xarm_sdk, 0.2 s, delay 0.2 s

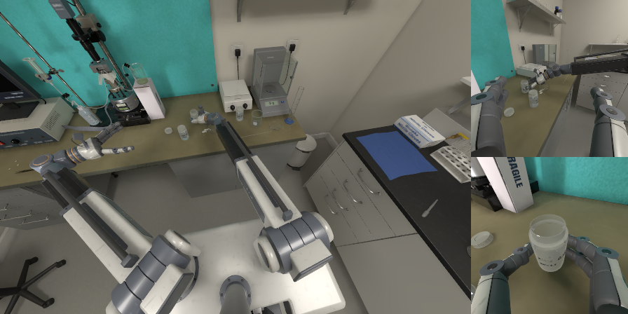R 875 85 949, 71 55 -43, 60 -80 -3, 43, tips 0 -31 145, 12 30 146, -12 30 146. L 552 353 1167, 45 -89 -7, -89 -45 -4, 126, tips 0 75 145, 12 -74 147, -12 -74 147. Camera 32 -13 1659, 55 -11 -83, -20 -98 0
right.set_servo_cartesian([874.8, 85.2, 948.8, -176.4, -64.5, 33.8])
right.set_gripper_position(292)
right.move_thumb(0.0, -30.6, 145.3)
right.move_index(11.5, 29.6, 146.3)
right.move_middle(-11.5, 30.0, 146.3)
left.set_servo_cartesian([552.3, 352.8, 1166.8, -148.2, -85.3, -95.1])
left.set_gripper_position(850)
left.move_thumb(0.0, 75.2, 145.4)
left.move_index(11.5, -74.1, 146.5)
left.move_middle(-11.5, -74.1, 146.5)

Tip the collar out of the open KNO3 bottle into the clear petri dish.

right.set_servo_cartesian([855.5, 73.2, 976.3, -142.5, -55.7, -2.0])
right.set_gripper_position(193)
right.move_thumb(0.0, -20.3, 142.7)
right.move_index(11.5, 20.9, 144.5)
right.move_middle(-11.5, 20.4, 144.5)
left.set_servo_cartesian([552.2, 352.7, 1167.0, -147.4, -85.3, -95.8])
